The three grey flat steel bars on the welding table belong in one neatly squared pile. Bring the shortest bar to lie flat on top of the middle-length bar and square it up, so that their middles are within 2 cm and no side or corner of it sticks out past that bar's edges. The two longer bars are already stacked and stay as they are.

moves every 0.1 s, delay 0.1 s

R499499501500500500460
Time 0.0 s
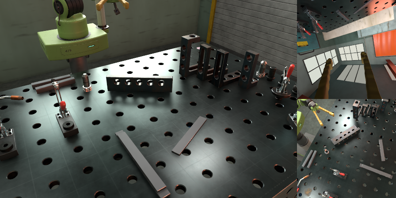C535 R468554489514507401599498514096e384449603

R503501497501501496500
R508505490503504490500
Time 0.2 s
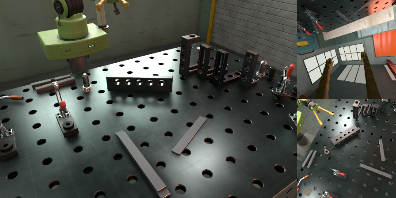C535 R468554489514507401599496513093e385449603

R515510481505507483500
R520513475507509477500
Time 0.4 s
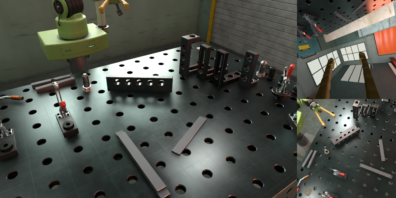C535 R472557485510509401598484508076e392449599

R524516470508512473500
R526518468508514470500
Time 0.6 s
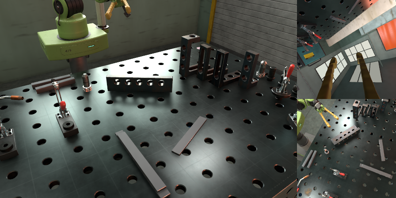C535 R477560478504514401593464499059e400450593

R527519467507515468500
R526519467506516468500
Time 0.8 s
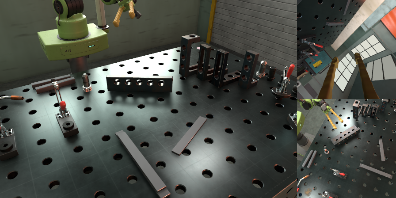C535 R483565470497519402581443486056e410452587

R525519467505516469500
R526519467505517469500
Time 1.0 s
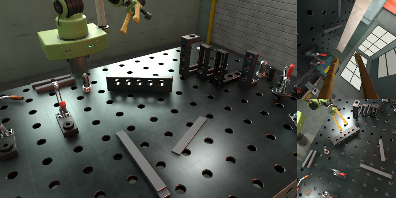C535 R488569463490524403564427475056e418455581

R526519468504518469500
R526519469503518470500
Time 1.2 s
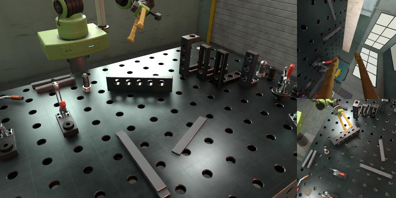C535 R494574456483530406541416465056e425459575

R525520469501519469500
R525520468500520470500
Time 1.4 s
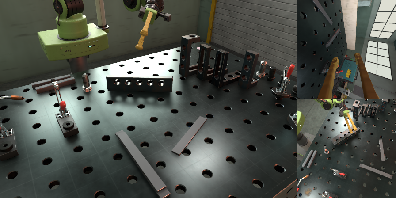C535 R500579448477536409515409461056e432463570

R526520469500520470500
R525520470499521471500
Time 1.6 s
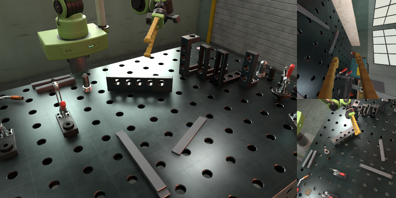C535 R505584441472541413489409460056e438468564

R524521470498521472500
R526523469497522472500
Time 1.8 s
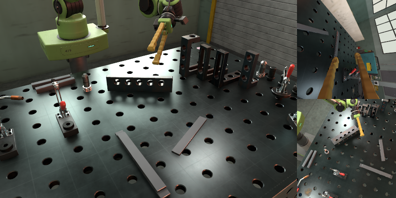C535 R511588434467547418464413466056e444473558

R524523470496522472500
R524524471495522472500
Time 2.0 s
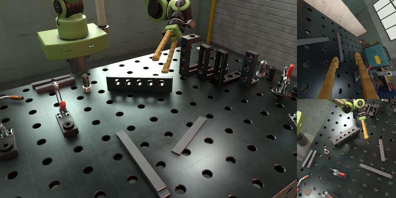C535 R516594428463552423441423476056e449480552

R525526471494523473500
R524528471494524474500
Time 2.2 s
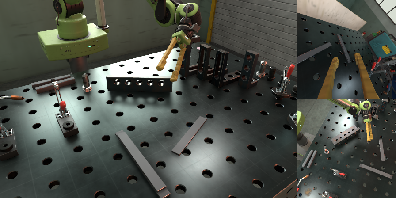C535 R522600421461556427424435491056e455487546

R524530472493524474500
R523531473492523475500
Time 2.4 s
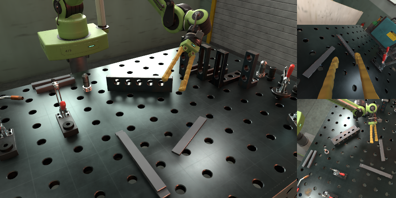C535 R527607415459560432413451509056e460496540

R523533473491524475500
R521536474490524476500
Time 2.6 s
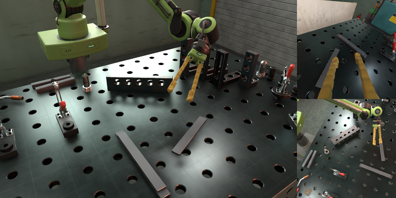C535 R532614409458564436409469529056e464506535

R518536478491523478500
R514532483492519481500
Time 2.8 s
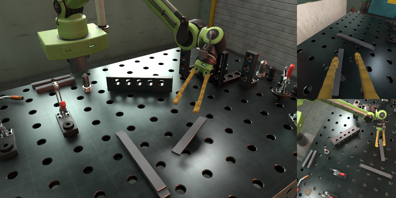C535 R536622403457566439413486546056e468516530

R510525488493513487500
R506518493496506493500
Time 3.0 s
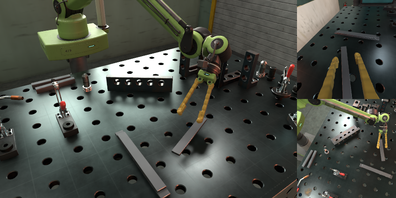C535 R538629400457568440417497556056e470523527

R504511497
R501503499
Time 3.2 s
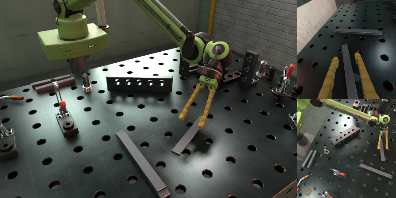C535 R539632399457568440418500558056e471526526

R500500500
R500499501500500500500
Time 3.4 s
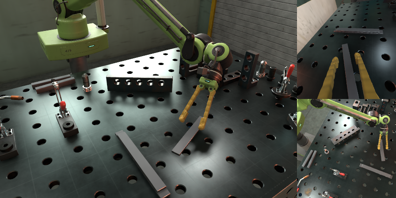C535 R539632399458568440418500557056e471526526

R500499501
hold
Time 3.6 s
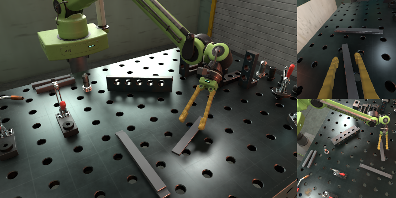C535 R539632399458568440418500558056e471526526

hold
hold
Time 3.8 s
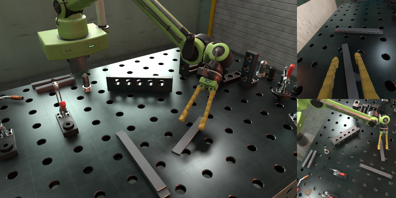C535 R539632399458568440418500558056e471526526

hold
hold
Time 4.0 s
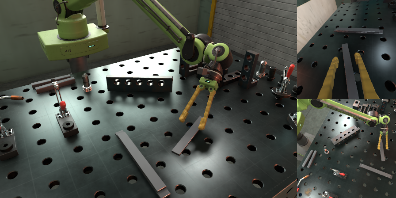C535 R539632399458568440418500558056e471526526

R500497501
hold
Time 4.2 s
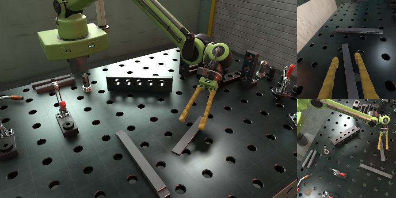C535 R539632399458568440418500558056e471526526

hold
hold
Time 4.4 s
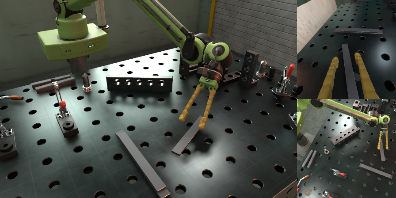C535 R539632399458568440418500558056e471526526

R500507501499500500489
R501516501
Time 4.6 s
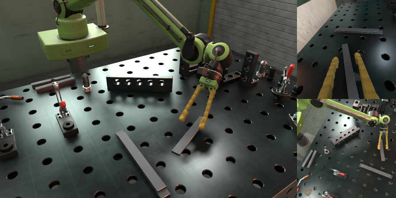C535 R539633400458568440418500558056e471526526

R502520500500499500500
R501518500500499500500
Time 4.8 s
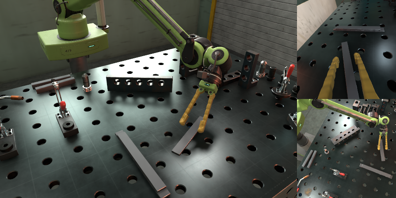C535 R540638399458567439418500557046e472529526

R500513501
R500508501
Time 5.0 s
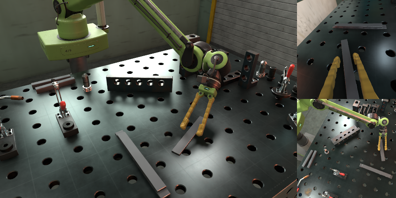C535 R540641399458567439418500557045e473532525

R500502501
hold
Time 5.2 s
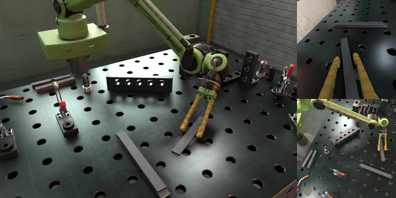C535 R540642400458567439418500557045e473532525

hold
R500499500
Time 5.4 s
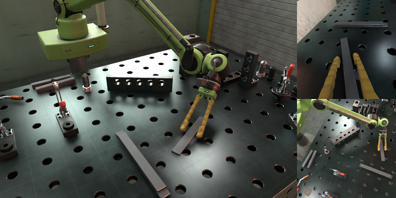C535 R540642400458567439418500557045e473532525

R500500500
hold
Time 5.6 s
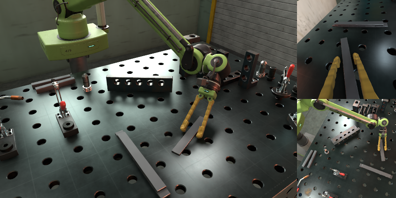C535 R540642399458567439418500557045e473532525

hold
R500500500500500500490
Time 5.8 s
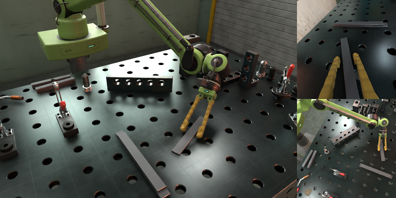C535 R540642399458567439418500557045e473532525

R500500500500500500490
R500500500500500500490
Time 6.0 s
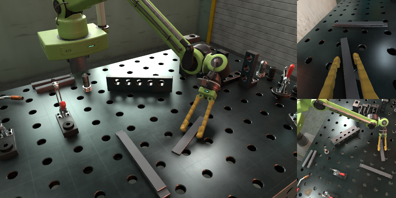C535 R540642399458567439418500557045e473533525

hold
R499500501500500500461
